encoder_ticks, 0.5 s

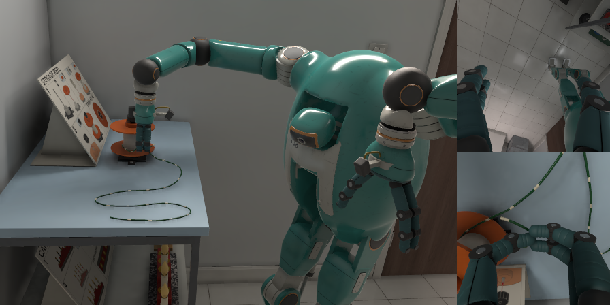R joints 72 74 -66 96 90 -84 -28, 471 -339 74, 1 -1 -100, 41 91 0, 0, tips 0 -6 129, 12 2 130, -12 2 130. L joints 62 104 -44 127 -72 89 -47, 315 364 190, 1 0 -100, 0 -100 0, 126, tips 0 75 145, 12 -74 147, -12 -74 147. Torso joints 488. Base. Camera 897 756 554, -52 -77 -37, -85 52 9
2864,2887,1300,3143,3071,1094,1734,0,0,-6,129,12,2,130,-12,2,130,2756,3227,1544,3489,1226,3058,1512,126,0,75,145,12,-74,147,-12,-74,147,488,0,0,2048

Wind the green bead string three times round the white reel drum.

2754,3099,1329,3334,3111,1174,1712,0,0,9,117,12,-9,122,-12,-10,121,2756,3226,1544,3489,1225,3059,1513,126,0,75,145,12,-74,147,-12,-74,147,488,0,0,2048
